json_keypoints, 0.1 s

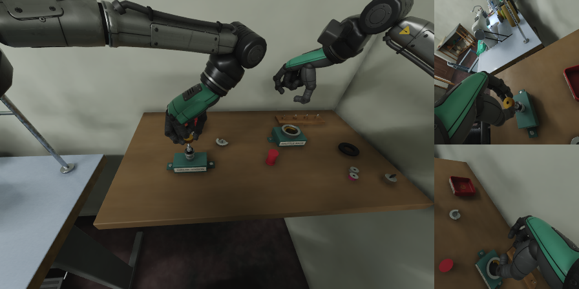R 565 -273 1016, 0 1 -100, 92 40 0, 21, tips 17 22 107, 17 72 107, 7 44 74, -10 40 66, -21 39 60. L 492 2 968, 0 1 -100, 13 -99 -1, 16, tips 15 -31 124, 24 -61 125, 6 -62 125, -10 -43 56, -22 -42 51. Base. Camera 179 -14 1230, 72 -13 -68, -15 -99 3
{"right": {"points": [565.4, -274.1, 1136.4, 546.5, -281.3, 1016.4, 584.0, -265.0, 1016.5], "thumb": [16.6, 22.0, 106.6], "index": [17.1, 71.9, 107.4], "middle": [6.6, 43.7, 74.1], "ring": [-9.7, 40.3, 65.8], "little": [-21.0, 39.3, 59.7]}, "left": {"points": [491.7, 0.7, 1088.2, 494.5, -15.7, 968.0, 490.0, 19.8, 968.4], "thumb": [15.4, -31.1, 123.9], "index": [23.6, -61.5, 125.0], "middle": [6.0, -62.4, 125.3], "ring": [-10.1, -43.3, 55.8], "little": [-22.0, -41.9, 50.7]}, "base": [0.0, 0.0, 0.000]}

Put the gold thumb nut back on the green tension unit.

{"right": {"points": [565.5, -274.1, 1136.0, 546.4, -281.4, 1016.0, 584.1, -265.0, 1016.1], "thumb": [16.6, 22.1, 106.6], "middle": [6.6, 43.7, 74.2], "ring": [-9.7, 40.2, 65.5], "little": [-20.7, 39.3, 59.7]}, "left": {"points": [492.0, 0.7, 1082.8, 493.9, -8.3, 962.7, 491.3, 12.2, 962.9], "thumb": [16.5, -44.2, 120.0], "index": [22.1, -54.5, 122.7], "middle": [5.8, -55.4, 122.5], "ring": [-10.4, -42.8, 56.0], "little": [-21.4, -41.5, 51.0]}, "base": [-0.1, 0.1, 0.000]}
